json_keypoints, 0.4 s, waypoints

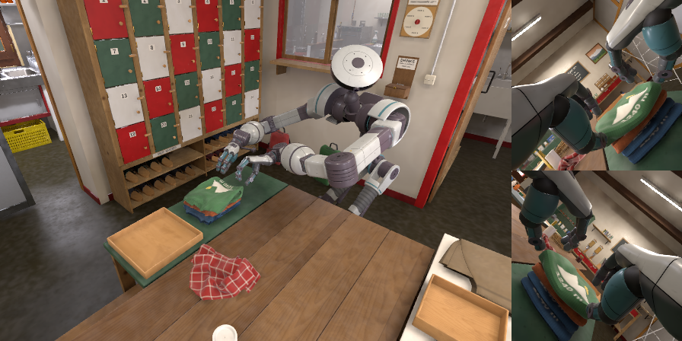R 808 -196 137, 64 26 -72, 49 58 65, 37, tips 22 29 153, 30 86 154, 6 87 154. L 759 -58 140, 66 21 -72, -75 8 -66, 38, tips 21 -29 153, 30 -87 154, 6 -87 154. Base. Camera 1321 1016 902, -44 -74 -51, -87 50 2
{"right": {"points": [731.8, -227.2, 224.0, 794.3, -212.5, 118.6, 822.6, -179.0, 155.7], "thumb": [21.7, 29.0, 153.0], "index": [29.8, 86.4, 154.5], "middle": [5.8, 87.3, 154.2]}, "left": {"points": [679.8, -83.0, 226.6, 737.4, -55.6, 120.9, 780.8, -60.5, 159.1], "thumb": [21.3, -28.7, 153.1], "index": [29.7, -86.9, 154.4], "middle": [6.0, -87.3, 154.3]}, "base": [0.0, 0.0, 0.000]}

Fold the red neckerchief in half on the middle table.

{"right": {"points": [773.9, -261.3, 308.4, 788.8, -262.6, 185.9, 828.6, -225.4, 203.8], "thumb": [21.4, 28.5, 153.1]}, "left": {"points": [688.3, -35.1, 310.1, 699.1, -24.5, 187.6, 754.3, -25.2, 206.3], "thumb": [21.3, -28.8, 153.1], "middle": [6.1, -88.1, 154.9]}, "base": [-0.1, 0.0, 0.000]}
